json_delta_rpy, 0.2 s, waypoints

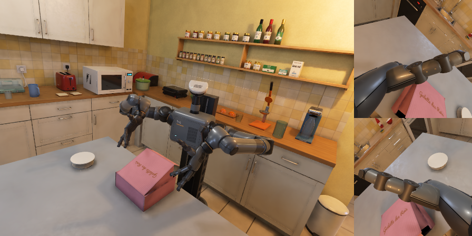R 540 -88 217, 41 79 -46, 54 -61 -58, 96, tips 122 6 51, 28 100 125, 6 153 101, -20 130 111. L 586 194 218, 16 -88 -46, -69 -43 58, 96, tips 122 -4 50, 28 -100 125, 6 -155 100, -20 -127 112. Base. Camera 1199 519 677, -82 -46 -34, -53 84 13

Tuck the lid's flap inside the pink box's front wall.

{"right": {"position": {"x": -0.6, "y": -0.1, "z": 0.2}, "thumb": {"thumb_x": 0.0, "thumb_y": -0.4, "thumb_z": 0.0}, "index": {"index_x": 0.1, "index_y": 1.8, "index_z": 0.0}, "middle": {"middle_x": 0.0, "middle_y": -0.1, "middle_z": 0.1}, "ring": {"ring_x": -0.1, "ring_y": -0.1, "ring_z": 0.2}}, "left": {"position": {"x": 1.2, "y": -0.1, "z": 0.0}, "rotation": {"roll": 0.2, "pitch": -0.4, "yaw": -0.4}, "thumb": {"thumb_x": 0.0, "thumb_y": -0.5, "thumb_z": 0.2}, "index": {"index_x": -0.1, "index_y": 0.8, "index_z": -0.4}, "middle": {"middle_x": 0.0, "middle_y": -1.2, "middle_z": -1.7}, "ring": {"ring_x": 0.4, "ring_y": -0.1, "ring_z": -0.8}}, "base": {"forward": -0.1, "left": 0.0, "turn_left": 0.0}}
